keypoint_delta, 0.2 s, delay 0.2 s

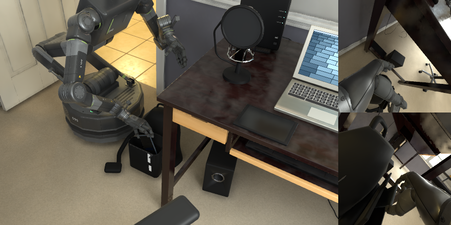R -105 1232 1268, 32 91 -27, 87 -39 -31, 44, tips 15 7 124, 15 86 125, 6 45 62, -16 115 109, -33 103 95. L 54 869 1463, -17 39 -90, -83 -56 -9, 96, tips 15 12 123, 21 -106 124, 4 -106 125, -13 -107 122, -28 -104 102. Camera 1506, 1 64 77, 100 -2 0

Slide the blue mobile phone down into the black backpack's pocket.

R497555494513494496487505505t501515499i501486499m500500500r500500500l500500500 L500500500500499500500499500
